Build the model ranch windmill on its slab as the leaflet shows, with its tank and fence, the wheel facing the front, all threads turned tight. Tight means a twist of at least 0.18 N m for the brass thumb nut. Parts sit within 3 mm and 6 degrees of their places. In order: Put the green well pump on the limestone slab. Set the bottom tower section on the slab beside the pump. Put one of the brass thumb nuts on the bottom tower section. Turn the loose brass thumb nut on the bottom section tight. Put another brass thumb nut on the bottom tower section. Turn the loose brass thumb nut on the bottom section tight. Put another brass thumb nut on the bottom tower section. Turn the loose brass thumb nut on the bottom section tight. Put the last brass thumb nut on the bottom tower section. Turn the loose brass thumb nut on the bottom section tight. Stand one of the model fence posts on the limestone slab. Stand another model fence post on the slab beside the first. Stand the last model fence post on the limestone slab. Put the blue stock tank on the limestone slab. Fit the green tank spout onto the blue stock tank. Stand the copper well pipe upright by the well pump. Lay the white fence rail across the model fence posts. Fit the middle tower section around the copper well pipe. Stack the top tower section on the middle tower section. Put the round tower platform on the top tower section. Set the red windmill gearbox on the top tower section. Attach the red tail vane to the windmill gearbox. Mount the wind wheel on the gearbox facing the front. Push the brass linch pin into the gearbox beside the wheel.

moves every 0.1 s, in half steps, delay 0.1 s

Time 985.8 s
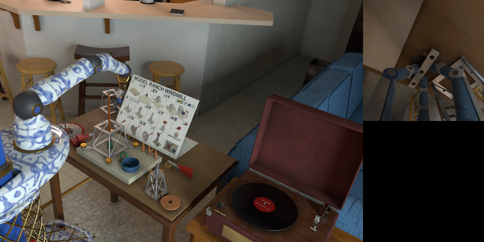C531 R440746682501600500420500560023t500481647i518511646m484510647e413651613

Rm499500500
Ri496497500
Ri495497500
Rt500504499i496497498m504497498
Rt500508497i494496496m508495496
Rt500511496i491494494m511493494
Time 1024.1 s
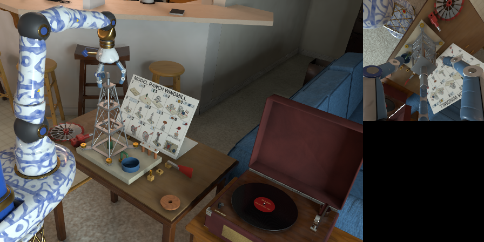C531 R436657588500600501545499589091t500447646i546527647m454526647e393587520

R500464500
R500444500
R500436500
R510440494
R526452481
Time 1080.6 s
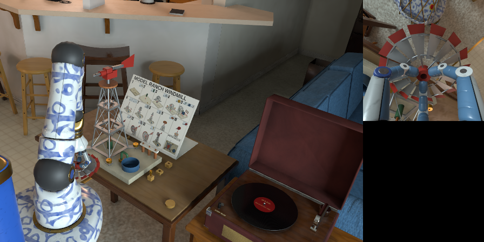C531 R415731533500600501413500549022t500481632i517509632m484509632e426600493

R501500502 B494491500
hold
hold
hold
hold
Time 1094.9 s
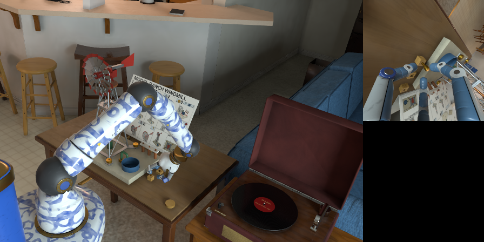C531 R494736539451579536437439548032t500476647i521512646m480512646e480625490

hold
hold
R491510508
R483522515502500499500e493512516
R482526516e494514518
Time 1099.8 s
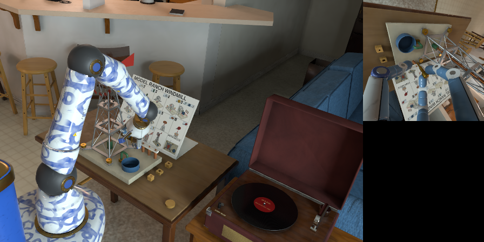C531 R464693546478579558470438573026t500465647i512505643m488505643e438588462

R436420507501536502500
R436420507500538500500
R438420510500538500500
R440418514501538502500
R444418516499538503500
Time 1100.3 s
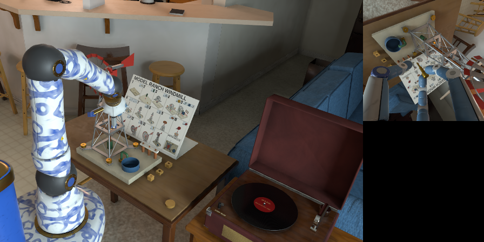C531 R449673548497578562494438578026t500465647i512505643m488505643e424585444

R444418520499538503500
R446418524501538502500
R450418529500538500500
R451418535500538500500e471504525
R452420544501538502500e491500543
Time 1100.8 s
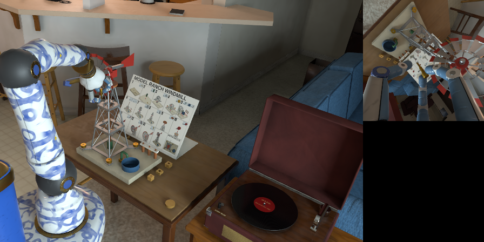C531 R433649555520578559524438574026t500465647i512506643m488505643e411587440

R456426551499536503500e533494564
R463436554498530501500
R477450554503524501500
R492468552506516501500e616524604
R495494541503508501500e561524575
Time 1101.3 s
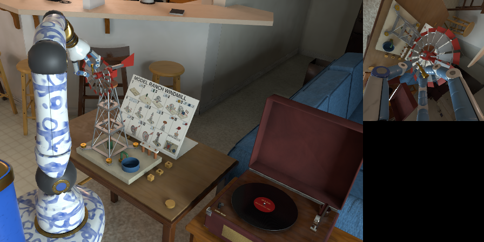C531 R425632568535578552545438564026t500465647i512506643m488505643e435588462

R498512527
R498520513
R499524503
R498518501500500500500
hold
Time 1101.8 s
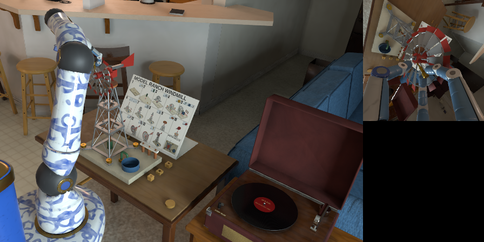C531 R425635573536578551546437563026t500465647i512506643m488505643e438590468

hold
hold
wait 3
R500502500499500498500
R498506501496500498500
R497508502494500499500
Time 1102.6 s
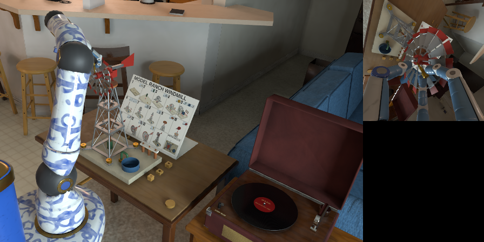C531 R425636573537578551546438563026t500465647i512506643m488505643e438590469

hold
R500504500
R499504498
R500504500
R500504500
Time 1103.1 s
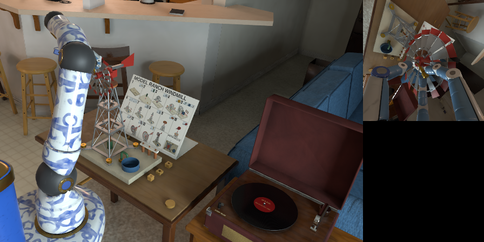C531 R425637573537579549546439565026t500465647i512506643m488505643e438591470

R502506499
R502508499
R500510500
R498512501
R500512500
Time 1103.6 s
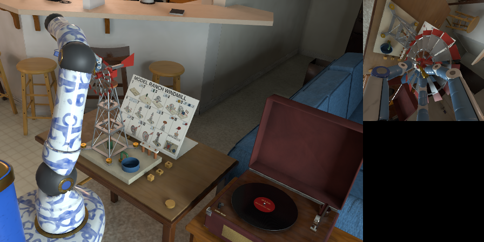C531 R425639573537579549546439564026t500465647i512506643m488505643e439591470

R502510499
R500506500
R498504501
hold
hold
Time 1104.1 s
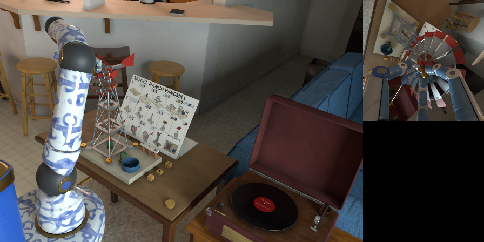C531 R425642574537579549546439565026t500465647i512506643m488505643e439591471

R497500499
hold
R500500500
hold
hold
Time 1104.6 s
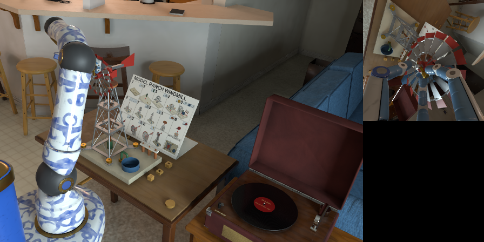C531 R425642574537579549546439565026t500465647i512506643m488505643e439591471

hold
R500500500498500501500
R500500500497500502500
R501500502497500502500
hold
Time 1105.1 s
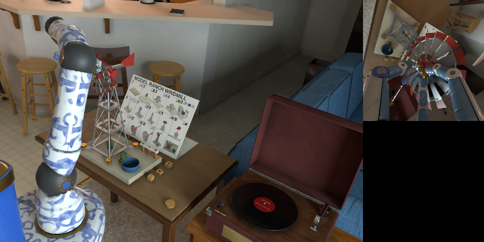C531 R425642574536580548546440565026t500465647i512506643m488505643e439591472

hold
hold
Ri503502500m497502500
hold
hold
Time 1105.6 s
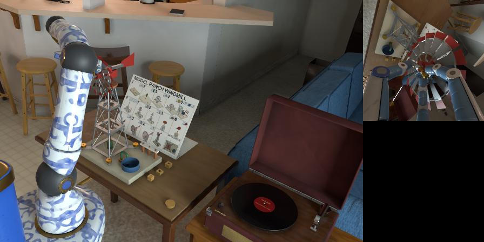C531 R425642574536580547546440566027t500465647i513506643m487506643e439591472

Ri503502499m497502499
Ri501501500m499501500
hold
hold
Ri499499500m501499500
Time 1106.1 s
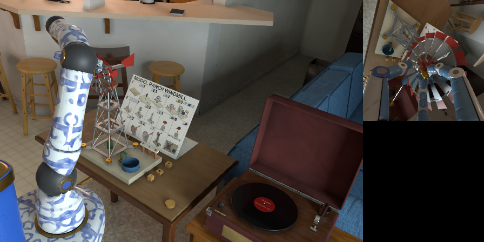C531 R425642574536580547546440566031t500465647i516508643m484507643e439591472

hold
hold
R493488488
R486476478
R485474476i499500501m502500501
R488480484i497499501m504499501
